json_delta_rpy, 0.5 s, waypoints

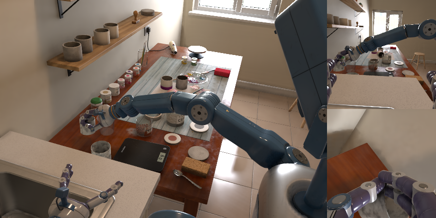R 888 -307 124, 85 14 -50, 49 -57 66, 0, tips 0 -4 144, 12 4 144, -12 6 146. L 613 74 268, 2 -100 0, -100 -2 -1, 126, tips 0 75 145, 12 -74 147, -12 -74 147. Camera 293 522 832, 24 -81 -53, -95 -32 5

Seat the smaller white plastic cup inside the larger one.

{"right": {"position": {"x": -48.3, "y": 33.9, "z": 32.6}, "rotation": {"roll": 0.0, "pitch": -0.3, "yaw": 5.4}, "thumb": {"thumb_x": 0.0, "thumb_y": 9.7, "thumb_z": -4.7}, "index": {"index_x": 0.0, "index_y": -5.2, "index_z": -2.6}, "middle": {"middle_x": 0.0, "middle_y": -11.0, "middle_z": -5.0}}, "left": {"position": {"x": -0.1, "y": 0.1, "z": 0.1}}}
